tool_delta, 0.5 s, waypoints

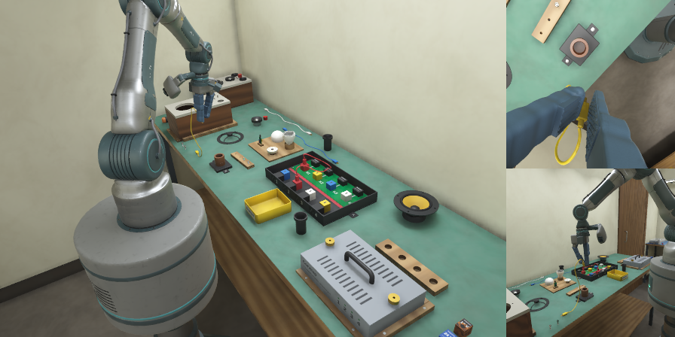R -253 564 1349, -12 99 -4, -60 -11 -79, 9. Base. Camera 784, -5 51 86, 100 10 0

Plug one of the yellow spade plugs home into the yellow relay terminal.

R412467425505450498491 B500500500
